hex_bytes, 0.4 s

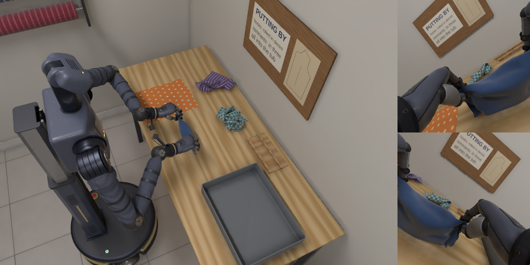R -7 1311 934, 50 80 34, 70 -60 38, 0, tips 18 38 125, 22 52 126, 8 50 127, -12 47 122, -28 49 109. L -88 1311 1108, 58 79 18, -73 60 -32, 0, tips 15 -38 125, 23 -52 126, 4 -52 127, -12 -47 122, -28 -49 109. Base. Camera 1414, 1 79 61, 100 -1 0

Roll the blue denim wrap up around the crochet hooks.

7ED70E846815803803FFF8008008008008008008008008008008008008008008007F78F78487E07F6805FFF800800800800800800800800800800800800800800800800800800
